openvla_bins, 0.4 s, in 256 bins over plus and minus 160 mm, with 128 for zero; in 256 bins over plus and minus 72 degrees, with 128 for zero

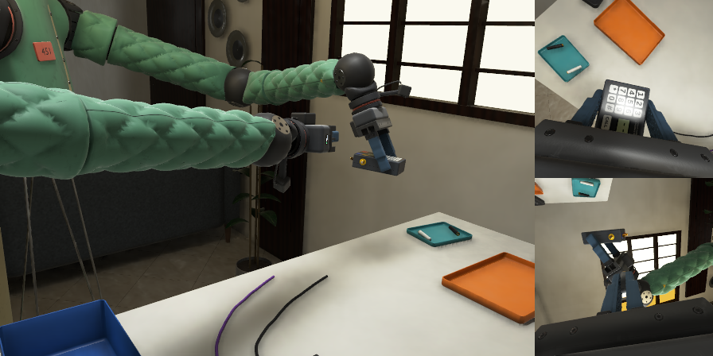R 122 -82 963, 61 -9 79, -80 -9 60, 8. L 262 -33 1060, 35 93 -3, -47 15 -87, 65. Camera 1283, 2 -96 -29

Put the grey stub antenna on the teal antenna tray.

127 129 125 167 122 179 0 147 199 138 133 102 116 127
